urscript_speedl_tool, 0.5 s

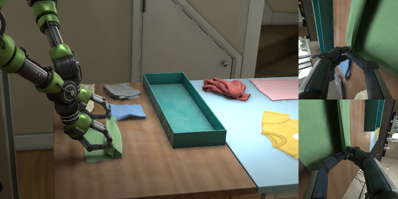R -110 740 1353, 80 59 15, 57 -81 11, 0, tips 0 -12 143, 12 1 146, -12 3 146. L -136 740 1570, 79 59 15, -58 81 -11, 0, tips 0 5 146, 12 -6 147, -12 -8 146. Base. Camera 788, 1 39 92, 100 -4 0

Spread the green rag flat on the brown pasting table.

speedl(in_tool([0.001, -0.020, -0.002, 0.15, 0.01, 0.00]), a=5) # right
rq_move(254) # right
set_thumb([0.000, 0.000, 0.000]) # right
set_index([0.000, 0.000, 0.000]) # right
set_middle([0.000, 0.000, 0.000]) # right
speedl(in_tool([0.000, 0.020, -0.003, -0.15, 0.00, 0.00]), a=5) # left
rq_move(255) # left
set_thumb([0.000, 0.000, 0.000]) # left
set_index([0.000, 0.000, 0.000]) # left
set_middle([0.000, 0.000, 0.000]) # left
set_base([0.000, 0.000, 0.000])
